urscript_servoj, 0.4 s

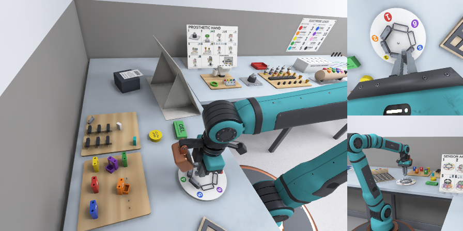R joints 24 -24 132 -1 72 -8, 370 -142 854, 0 -1 -100, 27 96 -1, 11. Camera 639 74 1353, -40 -65 -65, -89 44 10
servoj([0.4251, -0.4145, 2.2967, -0.0105, 1.2506, -0.1475])
rq_move(230)

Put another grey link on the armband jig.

servoj([0.3539, -0.4554, 2.3797, -0.0014, 1.2186, -0.1654])
rq_move(255)
